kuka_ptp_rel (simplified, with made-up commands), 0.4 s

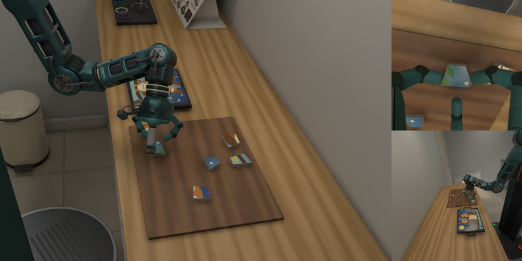R joints 45 12 103 -43 -111 -105, 283 -300 43, 0 1 -100, 74 68 0, 48, tips 0 -32 136, 28 16 136, -28 16 136. Torso joints 746. Base. Camera -249 -1008 809, 54 56 -63, 76 -65 7

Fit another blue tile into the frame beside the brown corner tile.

PTP_REL {A1 0.21, A2 -0.19, A3 -1.41, A4 0.31, A5 1.17, A6 1.50}
GRIP(48.3)
